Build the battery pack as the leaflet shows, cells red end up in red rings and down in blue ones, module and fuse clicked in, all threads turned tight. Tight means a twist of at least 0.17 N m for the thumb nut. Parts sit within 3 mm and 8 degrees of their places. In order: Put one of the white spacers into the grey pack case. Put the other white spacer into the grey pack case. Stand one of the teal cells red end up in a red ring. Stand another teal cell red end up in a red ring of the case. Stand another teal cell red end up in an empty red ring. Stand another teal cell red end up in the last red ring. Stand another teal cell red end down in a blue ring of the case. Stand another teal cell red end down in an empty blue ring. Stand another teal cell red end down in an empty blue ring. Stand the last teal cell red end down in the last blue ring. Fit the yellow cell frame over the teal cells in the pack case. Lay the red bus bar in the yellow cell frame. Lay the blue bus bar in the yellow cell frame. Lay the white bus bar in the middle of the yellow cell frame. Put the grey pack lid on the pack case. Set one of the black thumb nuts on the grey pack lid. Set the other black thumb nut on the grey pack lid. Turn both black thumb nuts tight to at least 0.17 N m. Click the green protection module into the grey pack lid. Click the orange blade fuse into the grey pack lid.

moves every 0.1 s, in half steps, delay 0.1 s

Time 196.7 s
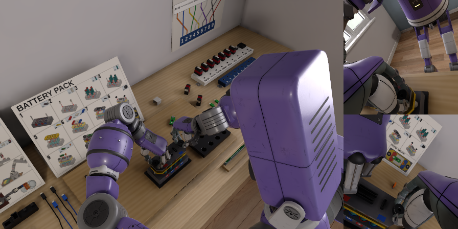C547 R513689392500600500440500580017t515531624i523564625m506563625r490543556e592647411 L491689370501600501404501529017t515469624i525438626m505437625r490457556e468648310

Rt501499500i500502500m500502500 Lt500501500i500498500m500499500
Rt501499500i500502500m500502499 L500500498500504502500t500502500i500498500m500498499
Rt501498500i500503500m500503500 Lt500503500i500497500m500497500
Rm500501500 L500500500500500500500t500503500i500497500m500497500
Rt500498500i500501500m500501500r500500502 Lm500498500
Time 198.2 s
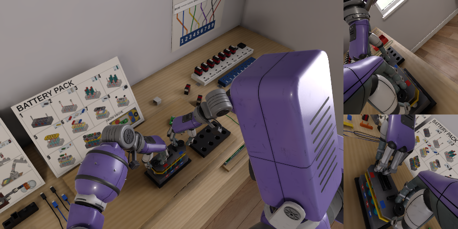C547 R514689392501600500400501500027t515526624i524568625m506568625r490540566e610645411 L491689370499600499422499437027t515474624i524432626m506432625r490460566e457648286

R500500502498404500500e464506504 L502500500502400500500e494494468
R500500502500400500500 L502500500502398500500e502524492
R498498502500398502500 L502500500502392498500
R498500500498396500500 L502500502502390498500
R498500500500394500500t500502500i500497500m501498500 L502498504500388500500t500498501i500504500m500503500
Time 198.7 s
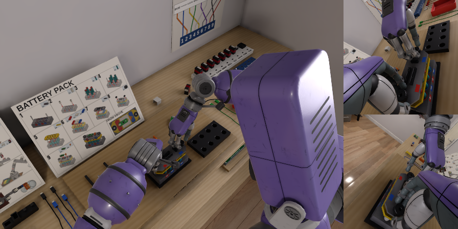C547 R514689392500600500437500423027t515526624i524568625m506568625r490540566e599647412 L492689369500600499504499400027t515474624i524432626m506432625r490460566e456650280

R498502500500396500500t500504500i500495500m501496500e402498486 L500500502500392502500t500496501i500506500m500505500
R498500500500410500500t500504500i500495500m500496500 L500500502500404502500t500495500i500506500m500505500
R498500500502428498500t500504500i500494500m499500500 L502500500498424502500t500494500m500500499e526486570
R500500500502454498500t500504500i500499500m500501500 L502500500498450502500t500496499i500501499m500499499e516462548
R502500500502492500500t500504499i499497499m500498499 L500500498498490502500t501492498i499505498m500506498r500500499e500458512
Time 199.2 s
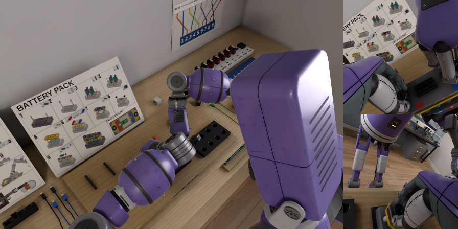C547 R513689392500600499515499401020t516529624i524564626m506565625r490540566e577648408 L492689370501600501579500438019t515470625i524437626m506434626r490460566e462651298

R502500500502524500500t500511496i499493497m500493498r500500498 L498500498498524500500t502486495i498508497m500510497r500500497
R500500500502556500500t501519493i498489496m500489496r500500497e550500514 L498500498498558500500t502485495i498510498m500511497
R500500500502580500500t502520493r500500497 L500500498500584500500t500483494i498510497m500510496r500500497
R502500500500596500500i498489497r500500497 L500500496500602500500t500481493i498511496m499511496r500500497
R500500500500602500500t503519494r500500497e594496512 L498500496500610500500t500480493
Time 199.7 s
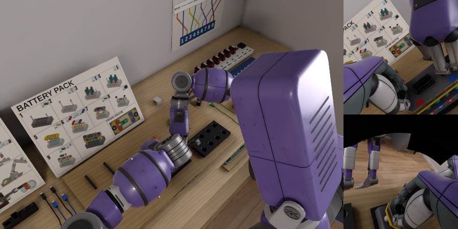C547 R514689392500600501478501402017t514532624i524562625m507564625r490540563e589648411 L492689370500600500551500414016t517468624i524439626m506436625r490460562e457645287

R500500502500600500500r500500497 L498500498500606500500r500500497
R502500502500598502500m499490496r500500497 L496498498500602498500t499481493
R502500502500596502500 L496498500500600498500r500499497
R500500500500594502500i498489496r500501498 L496500500502600498500
R500500500500596502500 L496500502502602498500
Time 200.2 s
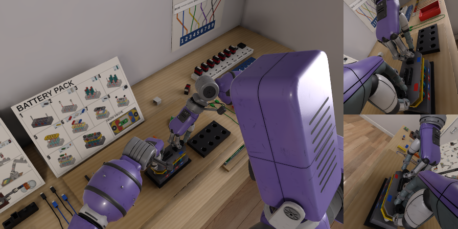C547 R514689392501600500411501454016t515532624i524563626m506564625r490540558e608645412 L492689370500600499462499407015t516468624i523439625m505436625r490459558e455646280

R500500500500596502500 L496500502500602500500r500499499
R500500502500598500500r500501499e494508500 L496498502500602500500e520508568
R500500500500604500500 L498500502500610498500e528494582
R500500500500606500500 L498500504500612498500t498481494r500499499
R500500500502602500500r499501499 L498498504502608500500
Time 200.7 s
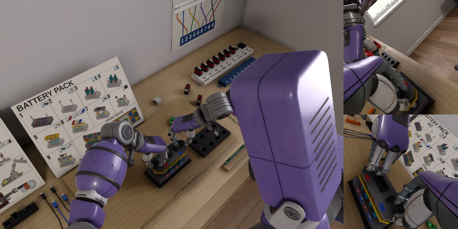C547 R514689392501600499405501531016t515532624i524562625m506564625r490542557e607646412 L491689369500600499406499465015t516468624i523439625m505436625r490458557e459648292

R500500502502588500500t502512496i499493498m500493498r500501499e422498500 L500498504502594500500t499487496i499507498m501507497
R500500500502568500500t500503499i500498499m500498499r501500500 L500498504500572500500t500497499i500502499m500502499r500501501
R500498500502538500500t500499500i500501500m500501500r501499501 L502498504498542500500t501500500i500499500m500499500
R500500500500502500500t500499500i500502500m500502500r500499501 L502500502500504500500t500501500i500499500m499499500
R500500500500470500500t500499500i499502500m500502500 L502500500500470500500t500501500i499499500m500498500e482498472
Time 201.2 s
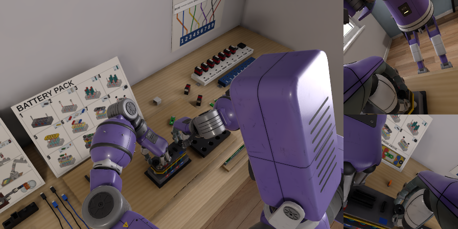C547 R513689392500600500445500584019t515530624i525563625m506565625r491542556e591647411 L491689370500600500406500535018t517469624i524437625m505435625r490458557e468646311

R502500500500438498500t500498500i500503500m500503500 L502500500500436500500t499502500i499498500m500498500
R502500500500416500500e574488500 L500500500500414500500t500503500i500497500m500498500
R502500502498402500500m500501500 L500500498500398500500t500502499
R502500502498394500500t500499500i500502500r500499503 L500500498502390500500
R500498500498396502500t500498500r500499505 L502500498502392498500i500499500r500500501e468492412
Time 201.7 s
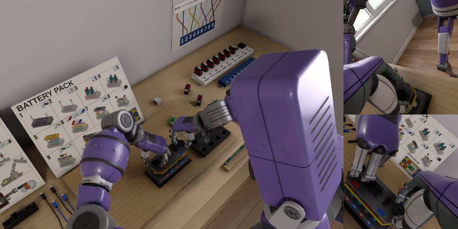C547 R514689392501600500409501542025t515528624i524567625m506568625r490542557e605645412 L491689370499600499403499478025t516473624i524434625m505432626r490458557e461647296

R498498502498400502500r500499506 L502498498502394498500t499501501i500499500m501500500r500501505
R498498504498406502500r500499505 L502498500502402498500t499501501i500499500r500501505
R498500502498406502500r500499504 L502500500502404500500i500499500r500501506
R498500502498408502500 L502500500502404500500r500501505e496498480
R500500500500406500500 L502500500502402500500e502528502
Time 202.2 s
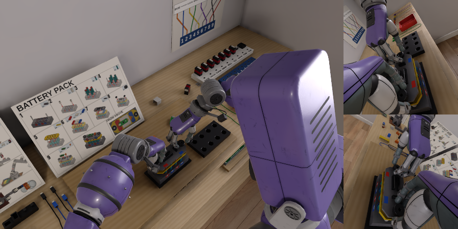C547 R514689392501600500414500449027t515526624i524568625m506568625r490540565e605646412 L491689370499600499467499406027t516474625i524432625m506432626r490460563e455643278

R498500500500402500500 L500500500502396498500
R498500502500396500500e410504496 L500500502500390500500
R498500502500394500500t500504500i499495500m500496500 L502498504500388500500t499494500i500505500m500506500
R498500502500400500500 L502500504500394502500
R498500500500418498500i500494500m500496500 L500500500500412502500t500494500i500505500m500506500
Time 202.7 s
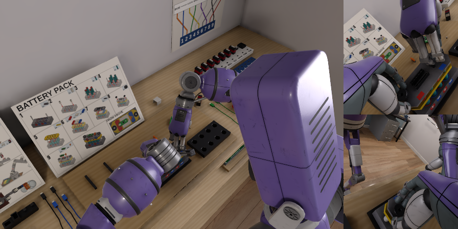C547 R513689392500600500478500403025t515527624i524567625m506567625r490540565e587648411 L492689370501600500549500413025t515473625i524433625m506433626r490460566e458648288

R500500500502438498500t500503500i500499499m500495500e442488486 L500500498498434502500t500498500i500501500m500502499e526492560
Rt500499500m500498500 L500500498498468500500t502491497i499504498m500505497r500499499e514476532
R500500500502504500500t501506499i499495499m500498499 L500500500498504500500t502483494i499508497m500509496r500500497
R502502500502536500500t501513496i499491498m500495497r500500497 L500502498498538500500t503478492i498511497m499511495
R502502500502566500500t501515495i499491498m500494497 L500500498500570500500r500500497
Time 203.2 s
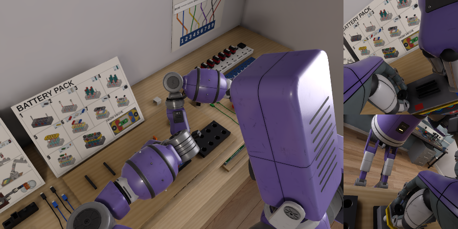C547 R513689392500600500516500401019t515530624i524563625m506563625r490540565e578647409 L492689370500600500580500440017t515469624i524437625m506437625r490460564e461646297

R502500500500588500500r500500497 L500500498500592500500r500500497
R502500500500602500500t503516495i498492498m499493497r500500497e596502514 L500500498500606500500t501480493r500500497
R502500500500604500500t503518494i498491497m499492496 L500500498500610500500t500480493i499511496r500500497
R502500500500602500500i498490497m500491496r500500497e590490504 L500500500500608498500
R500500500498600502500t504518494m500491497r500501497 L498500500500602498500r500499497
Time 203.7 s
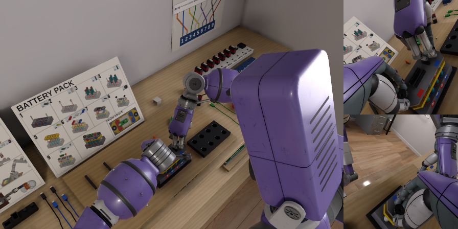C547 R514689392501600501440501420016t514531623i524562625m506563624r490540560e600647412 L492689370499600499507499400016t516468624i524437625m505437625r490460559e455645279

R500500500500596502500 L498500500500600498500
R502500500500594502500e550480498 L498500500502598498500
R502500498500594502500r500501498 L498500500500598498500t500480493r500499499
R502500498500598500500e508508498 L498500500500602500500
R500500500500602500500 L500500502500608500500
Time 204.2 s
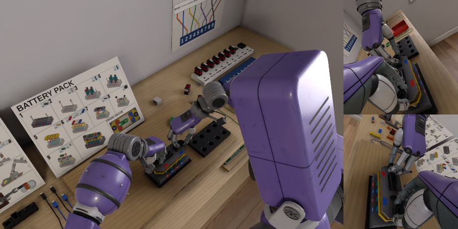C547 R514689392501600500401501484016t515531623i524563625m506563625r490541557e610644412 L491689370500600500434500425016t516468624i524437625m505437625r490459557e456648282

R498502500500606500500r499502499 L500500502500610500500m501510496r500499499
R500500500502604500500 L500500500500608500500e540490594
R498500498502598500500m500492497e418502502 L500500502500602500500t500481494
R498500498502582500500t501508498i499495499m500496499r500499500e422492500 L500498500500586502500t500491498i499505499m499505499
R500500500502558500500t499500500i500501500m500501500 L500498500500560502500t501500500i500499500m499500500r500501501
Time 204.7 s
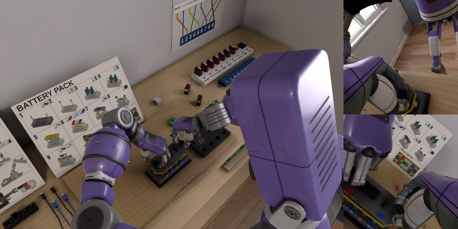C547 R514689392500600499432501574016t515531624i524562625m506562625r489543555e595646412 L491689370501600500402501519016t515469624i524437625m507437625r490457555e467647308

R500500500502532500500t500499500 L500500500500534502500t501500500m499499500
Rt501499500i500502500m500502500 L500500500500514502500t500501500i500498500m500498500
R500500500500504498500t501499500i500502500m500502500 L500500500500504502500t500501499i500498500m500498499
Rt501498500i500503500m500502500 Lt500503499i500497500m500497499
Rm500502500 Li500498500
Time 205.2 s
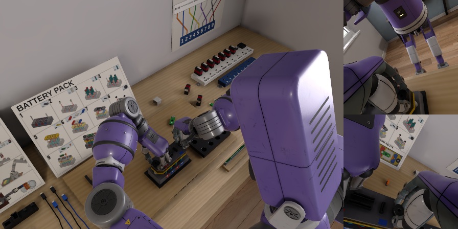C547 R514689392500600500449500586022t515528624i524565626m506565625r489542555e590646411 L491689370500600500408500540022t516471624i524434625m505434625r490458556e469646312

Rt500499500i500502500r501499502 Lm500499500r500500501
R500500500500490500500m500501500r501499505 L500500500500490500500t499501500r500501505
R500500500500474500500t500499500m500501500r500498506 L500500500500474500500t499501501m501500501r500501505e484496478
R500500500500452500500r500499506 L498500500500450500500i499499500r500501506
R500500500500428500500r500500505 L498500498500426500500r500501505
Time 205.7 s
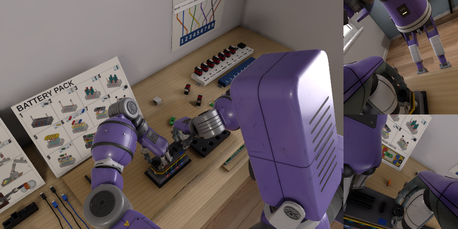C547 R514689392500600500442500582025t515527624i524568626m506567625r490541560e592646411 L491689370500600500405500532026t515474624i524433625m506432625r490459560e468646310

R502500500500408500500m500501500r500500504e580490500 L500500498500404500500
R502500500498400502500 L500500498500394500500r500500502
R502498500498398502500 L500500498502392500500e462494406
R500500502498400502500 L502500500502394498500
R498498504498402502500 L502498500502398498500
